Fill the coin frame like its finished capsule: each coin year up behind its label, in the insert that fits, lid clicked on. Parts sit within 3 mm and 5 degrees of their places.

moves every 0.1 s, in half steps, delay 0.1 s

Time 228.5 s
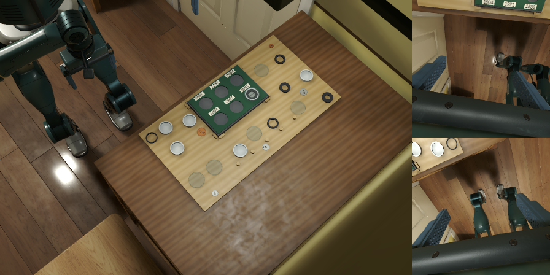C566 R426763411500600500416500446110e357726385 L507768477499600500415500447110e480718547

hold
B501501499
B503505496
B507511491
B511517486
B515522483
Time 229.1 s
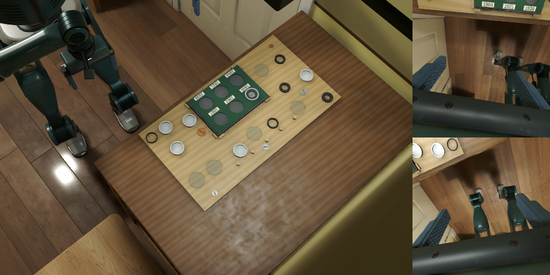C566 R427763410500600500415500447110e358726385 L509768475500600500415500448110e483718546

B518526479
B520530476
B522533474
B523535472
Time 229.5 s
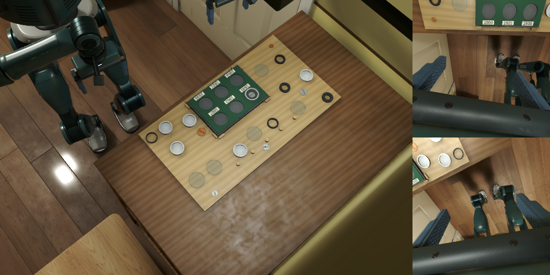C566 R435763405500600500412500452110e364726385 L521768466499600500412500453110e499718538

B524536470
B525536470
B525536470
B524535471
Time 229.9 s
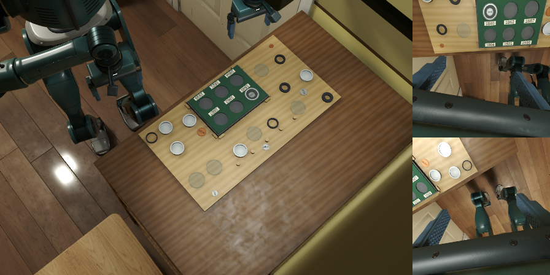C566 R446763399500600500408500460110e373726384 L536768452499600500408500460110e520718525

B523534473
B520530476
B518527478
B515522482
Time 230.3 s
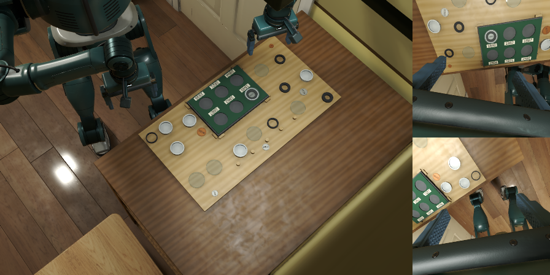C566 R455764391500600500405500468110e382726383 L550768437499600500405500468110e540718511

B512518486
B508512490
B504507494
hold
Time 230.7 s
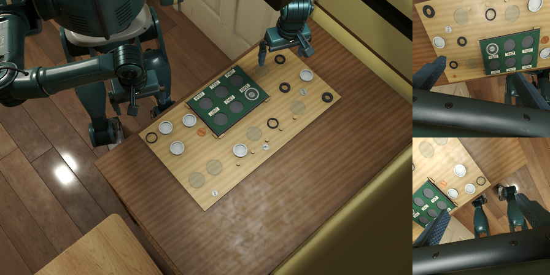C566 R460764387500600500404500472110e386726382 L557768428499600501404500472110e550718503

hold
hold
hold
hold
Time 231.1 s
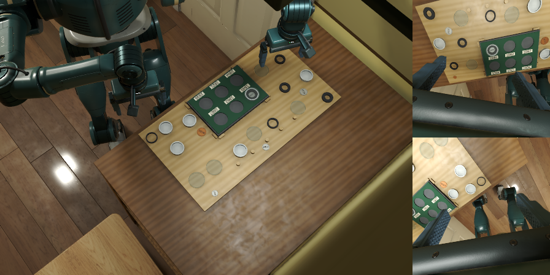C566 R460763387500600500404500472110e387726382 L557768428500600500404500472110e550718502

R482500487e479488499 L507508504500500500460
R460500472e456482496 L514518511500502500460
R435500455e432490492 L527534521500502500460
R420500444 L538550529500502500460
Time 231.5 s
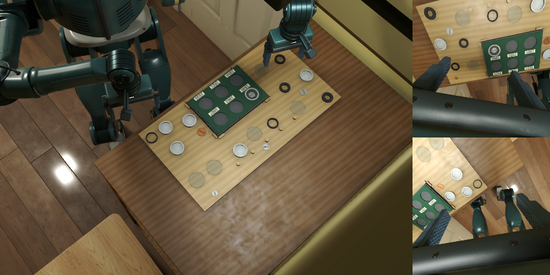C566 R455763383500600499404500472110e382724381 L559771429499600500404500473092e551720503

R415500438 L548566534500504500500e502538530
R416500440 L554574536
R415500441e422492508 L558580543501502499500
R412500438e424488512 L560586545501504499500
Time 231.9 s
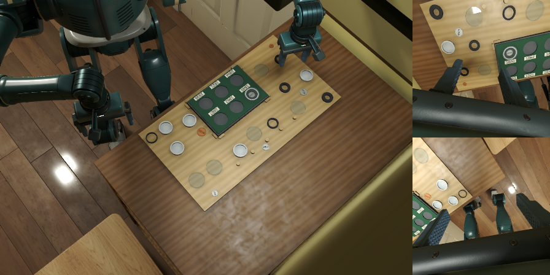C566 R437764370500600500404500472110e366726380 L569785437499600500403499475057e551728509

R410500437e428496513 L561590546
R410500437 L558592543499504499500
R410500437 L555592541
R412500438 L551594536501504499500
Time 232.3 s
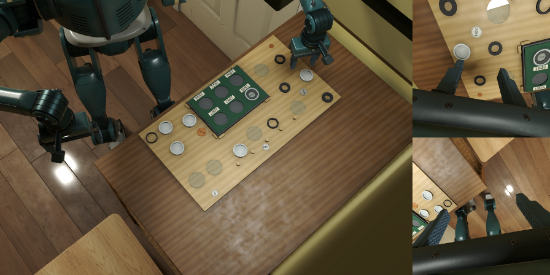C566 R419763356500600500404500472110e351725382 L581804446499600500402499478056e550726511

R425500445 L543588531501504499500
R445500459 L533578524
R469500478 L523556517499502499500
R489500492 L513536510
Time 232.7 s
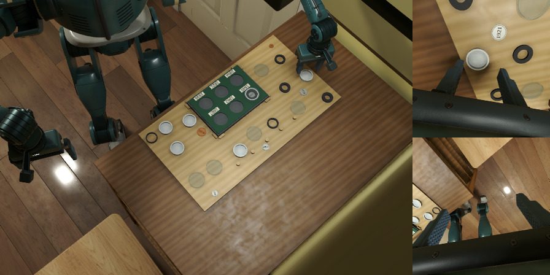C566 R404763346500600500404500472110e342727384 L590822452499600500402499480056e552733509

R499500499 L506518503501502499500
hold
hold
hold
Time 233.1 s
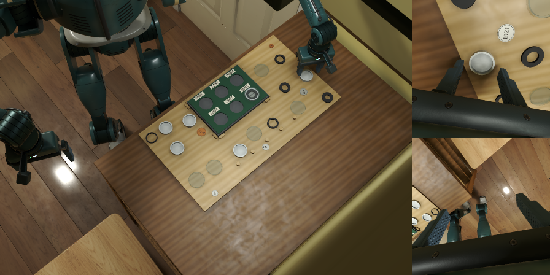C566 R404763345500600500404500472110e342727384 L591825453500600500402500481056e553735508

hold
L500514500
L499526499
L499530499
L500524500
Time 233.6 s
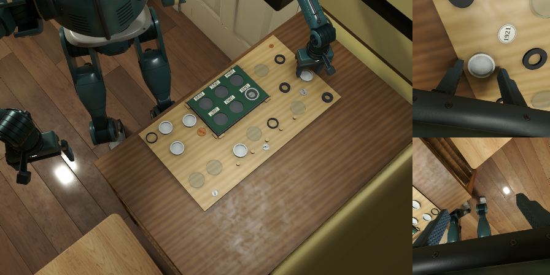C566 R404763345500600500404500472110e342727384 L591828453500600500402500481056e553737507

L500516500
hold
hold
L500500500500500500482
hold
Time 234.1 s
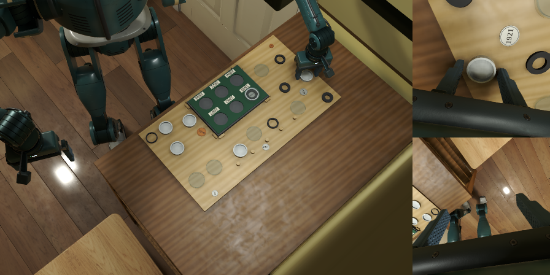C566 R404763345500600500404500472110e342727384 L591831453500600500402500481056e554739507

hold
hold
hold
hold
L500490500500500500493
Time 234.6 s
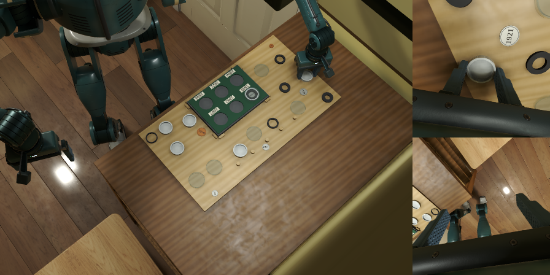C566 R404763345500600500404500472110e342727384 L591831453500600500402500481045e554739507

L499476499
L491456494
L479444490
L449448475500502500500
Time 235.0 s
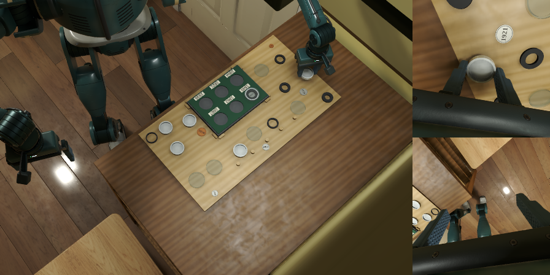C566 R404763345500600500404500472110e342727384 L590825452500600500402500481045e553736508

L421466461499504501500
L405486451499504501500
L401496450
L399500448500504500500
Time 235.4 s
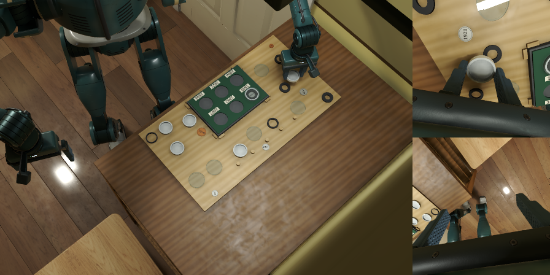C566 R404763345500600500404500472110e342727384 L573818444500600500401500483045e552732509

L399500448
L399500448499504501500
L396502448
L399502448501504501500
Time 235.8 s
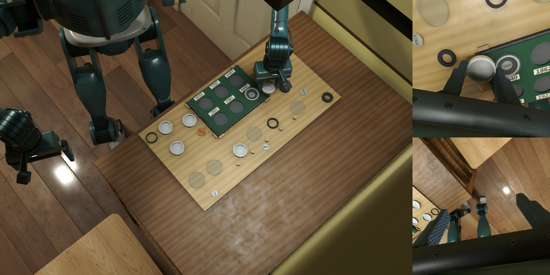C566 R404763345500600500404500472110e342727384 L552818433500600499401500486045e554740506

L403504450
L415508455500504500500
L430514465
L455518478
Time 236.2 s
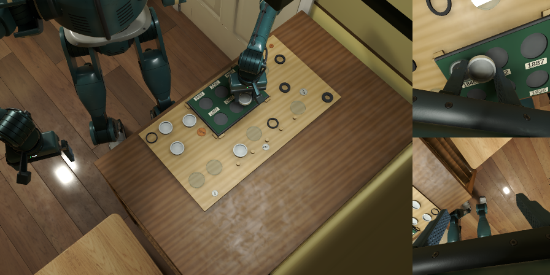C566 R404763345500600500404500472110e342727384 L533819423500600500401500488045e555759496

L476518490499502501500
L491512497
L497506500500502500504
hold
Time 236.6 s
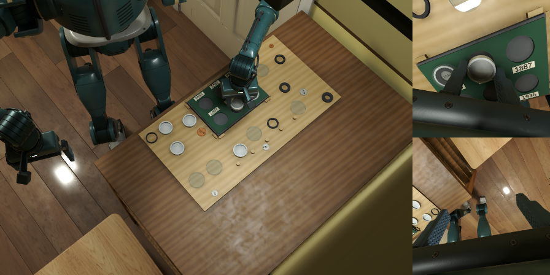C566 R404763345500600500404500472110e342727384 L528822421500600499401500489045e553765492

hold
hold
L503510497489500500500
L503520494479500499500
L501518499480500497500
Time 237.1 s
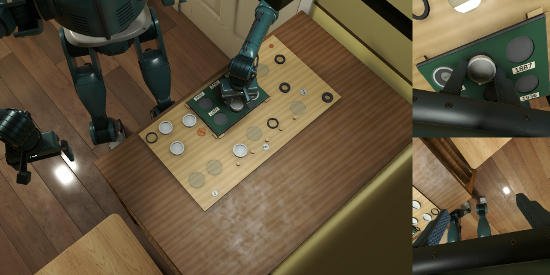C566 R404763345500600500404500472110e342727384 L528823420500600497401500490045e554765493

L500510500486500497500
L500506503494500500500
L499504504504500501500
L500504503517500503500
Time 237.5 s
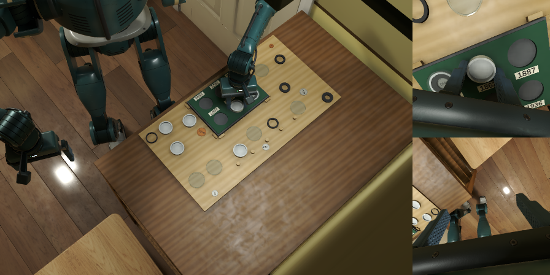C566 R404763345500600500404500472110e342727384 L528826420501599486401500490045e554761497

L500506500524500501500
L499506499518500501500
hold
hold
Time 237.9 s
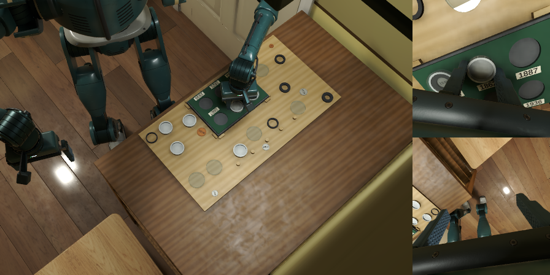C566 R404764345500600500404500472110e342727384 L528827421500600499401500490045e553767492

hold
L503500500500500500510
L501500499500500500506
L500500500
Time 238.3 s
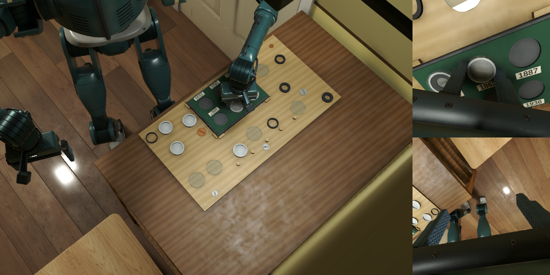C566 R404763345500600500404500472110e342727384 L528827421500600500401500490046e553767492

hold
hold
hold
L500490500
L503480500
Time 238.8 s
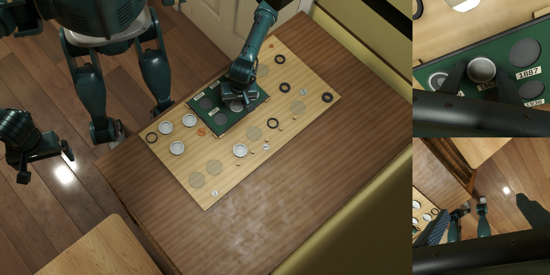C566 R404763345500600500404500472110e342727384 L528827421500600500401500490051e553767492

L516468501
L534462505500500500497
L567470509
L592484512
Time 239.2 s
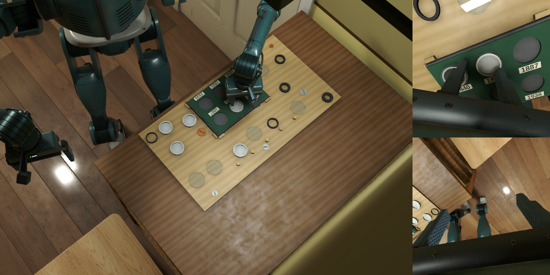C566 R404763345500600500404500472110e342727384 L533820421500600499401500490048e554764493

L602496513
L608498513
L609500515
L609500515
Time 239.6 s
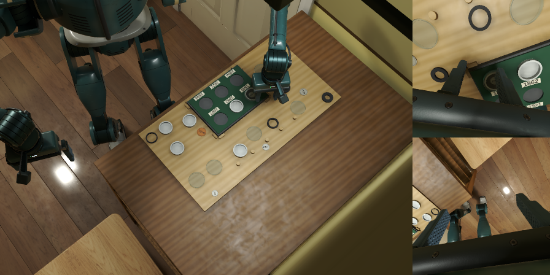C566 R404763345500600500404500472110e342727384 L555819424500600500401500490048e555755499

L606500515
L606500515
L606500515
L606500515501500499500
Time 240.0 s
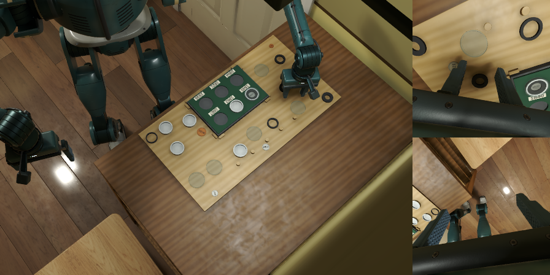C566 R404763345500600500404500472110e342727384 L578819428499600499401499490048e555753499

L605502513
L600506512
L585516511
L565522508
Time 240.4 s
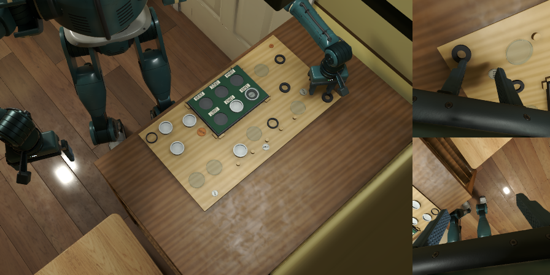C566 R404763345500600500404500472110e342727384 L600820431499600499401499490048e555760492

L540524505
L518520501
L506512500
hold
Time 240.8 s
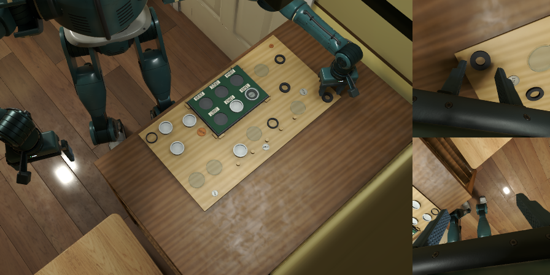C566 R404763345500600500404500472110e342727384 L607825432500600500401500490048e554764485

hold
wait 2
L501514499
L503528497
L501534499
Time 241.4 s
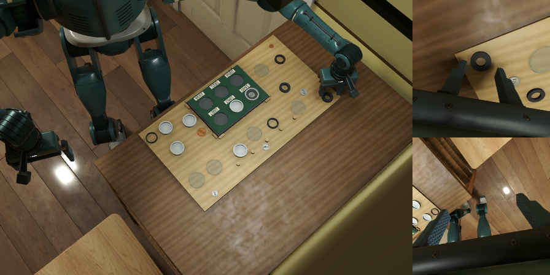C566 R404763345500600500404500472110e342727384 L607826432500600500401500490048e554765485

L500526500
L500514500
L501506499
hold
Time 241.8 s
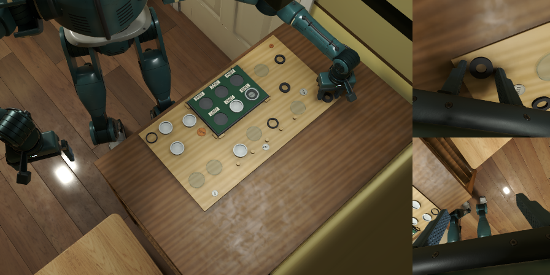C566 R404763345500600500404500472110e342727384 L607831432500600500401500490048e553767483

hold
hold
L500500500501500501485
hold
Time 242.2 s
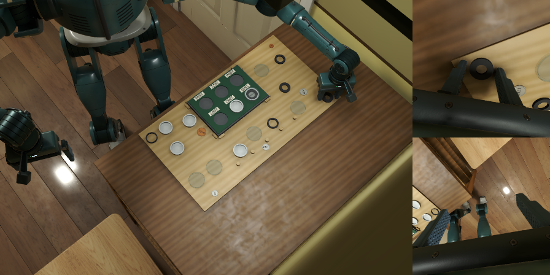C566 R404763345500600500404500472110e342727384 L608831431500600500401500490046e553767483

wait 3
L500500500500500500495
hold
hold
L500490500
L497478500
L492458500
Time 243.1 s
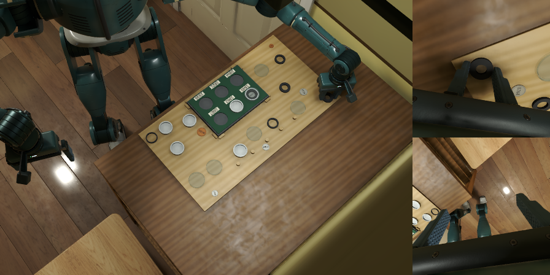C566 R404763345500600500404500472110e342727384 L608831431500600500401500490037e553767482

L479444499
L450448493499498499500
L419462488e509462557
L397482485e506458554
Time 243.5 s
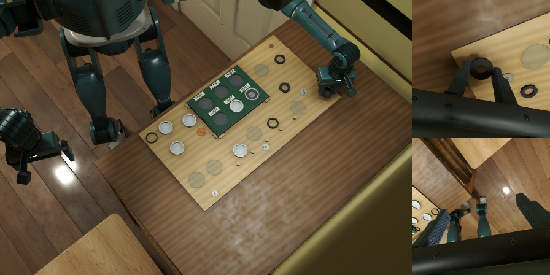C566 R404763345500600500404500472110e342727384 L603821431501600500401501489037e554763489

L390494487
L388502485
L388502485
L388502485
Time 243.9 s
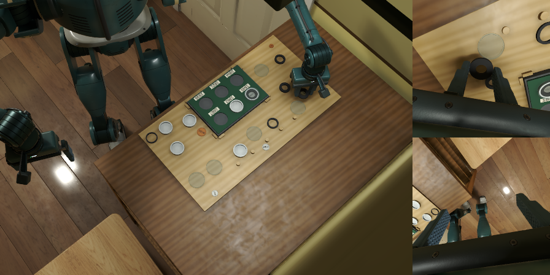C566 R404763345500600500404500472110e342727384 L580819428501600500401501489037e555754498

L390500484
L392500484
L390502484
L391502485
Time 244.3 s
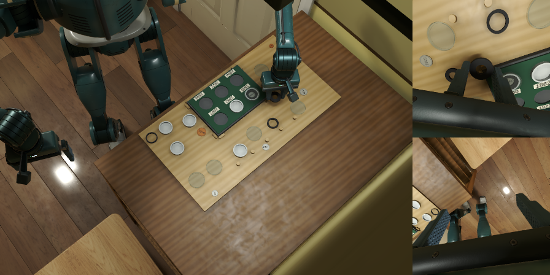C566 R404763345500600500404500472110e342727384 L557819425501600500401501489037e555754499

L394504485
L409508486
L426512489
L453514493
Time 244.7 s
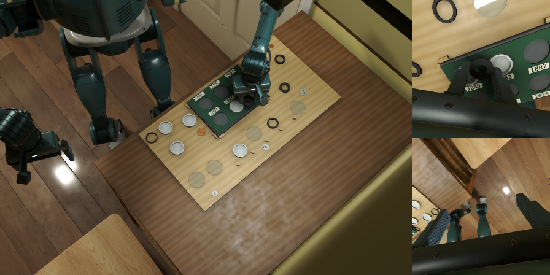C566 R404763345500600500404500472110e342727384 L535819422501600500401501489037e554762494

L475516497
L489512500
hold
hold
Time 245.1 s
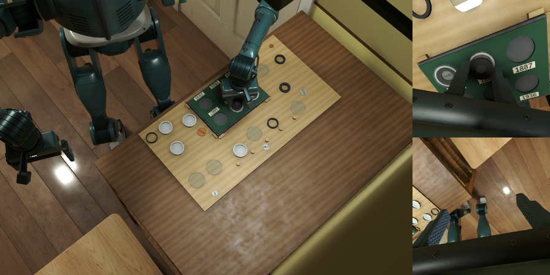C566 R404763345500600500404500472110e342727384 L528822421500600500401500489037e553767491

hold
hold
L503508497489500500500
L501514496479500499500
L500514497479502499500
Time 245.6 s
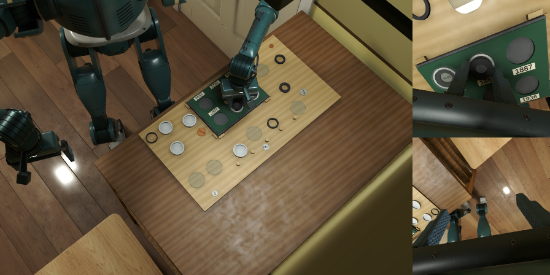C566 R404763345500600500404500472110e342727384 L529823420500600495401500489037e553766493

L500510500486502497500
L500506503494500500500
L499502504504500501500
L500502503516500501500
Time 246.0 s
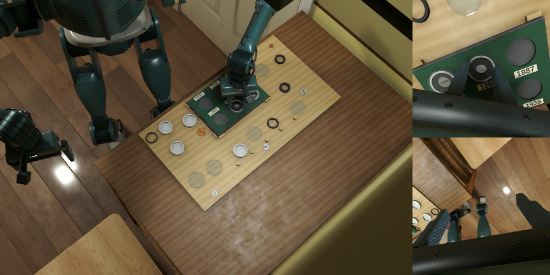C566 R404763345500600500404500472110e342727384 L528825421501599487401500489037e554761497

L500504500524500501500
L499504499520500503500
hold
L500500500
